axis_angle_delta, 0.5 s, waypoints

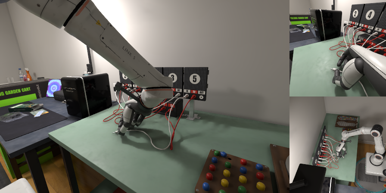R 496 35 792, -34 40 -85, 75 66 1, 4, tips 24 48 155, 25 85 157, 8 62 106, -14 57 94, -30 55 85. Base. Camera 131 -386 1097, 77 58 -28, 59 -81 -6

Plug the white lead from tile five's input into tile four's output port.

position: -0.1 0.1 -1.8; rotation: 0.12 0.13 -0.99 0.3; gripper: 0.3; thumb: 0.0 0.0 0.0; index: 0.0 0.0 0.0; middle: 0.0 0.0 0.0; ring: 0.0 0.0 0.0; little: 0.0 0.0 0.0
base: 0.0 0.0 0.0
